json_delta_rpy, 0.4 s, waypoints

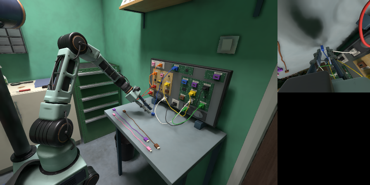R 584 -7 54, 46 -56 -69, 88 42 25, 23. Base. Camera -14 -516 488, 65 67 -37, 72 -69 2

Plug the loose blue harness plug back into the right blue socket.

{"arm": {"position": {"x": 7.4, "y": -17.5, "z": -20.1}, "rotation": {"roll": 0.4, "pitch": -0.2, "yaw": 0.0}}}
